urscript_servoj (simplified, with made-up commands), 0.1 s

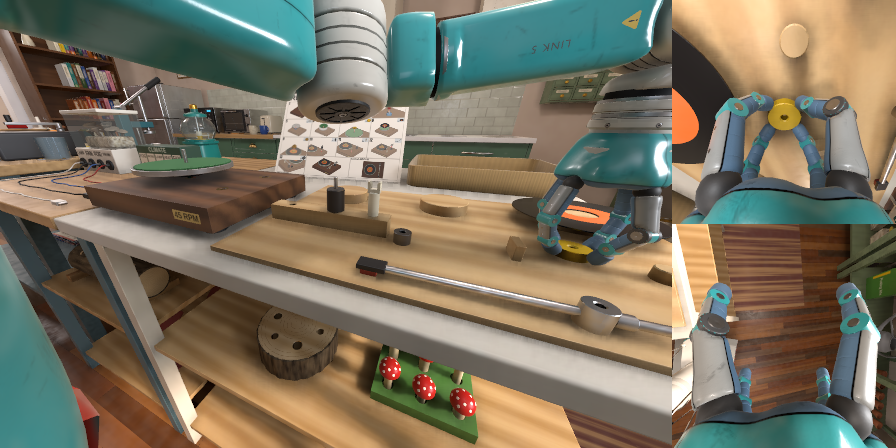R joints 81 97 -54 124 -92 85 -10, 442 -389 214, 47 -12 -88, -47 -87 -14, 126, tips 0 -73 123, 73 0 123, 0 73 123, -74 0 123. L joints 85 13 -60 62 -106 97 -73, 521 -6 24, 0 0 -100, -71 -71 0, 36, tips 0 25 123, 24 0 124, 0 -24 123, -24 0 123. Torso joints 349. Base. Head 40 23. Camera 149 60 154, 70 59 -39, 65 -76 0
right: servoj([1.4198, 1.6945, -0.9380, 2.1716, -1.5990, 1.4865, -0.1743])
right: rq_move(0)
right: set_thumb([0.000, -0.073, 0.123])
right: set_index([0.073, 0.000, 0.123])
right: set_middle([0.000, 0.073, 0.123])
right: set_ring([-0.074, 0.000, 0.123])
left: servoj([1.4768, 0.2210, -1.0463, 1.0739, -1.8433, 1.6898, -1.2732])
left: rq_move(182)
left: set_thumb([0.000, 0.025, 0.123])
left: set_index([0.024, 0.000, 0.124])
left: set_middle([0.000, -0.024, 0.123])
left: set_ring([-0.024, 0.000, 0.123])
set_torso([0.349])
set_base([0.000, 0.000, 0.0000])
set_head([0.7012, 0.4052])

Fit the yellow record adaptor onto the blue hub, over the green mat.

right: set_ring([-0.074, 0.000, 0.122])
left: servoj([1.4802, 0.2210, -1.0454, 1.0737, -1.8411, 1.6927, -1.2723])
left: rq_move(218)
left: set_thumb([0.000, 0.018, 0.120])
left: set_index([0.013, 0.000, 0.118])
left: set_middle([0.000, -0.012, 0.118])
left: set_ring([-0.013, 0.000, 0.118])
set_base([0.000, 0.000, -0.0007])
set_head([0.6999, 0.4052])
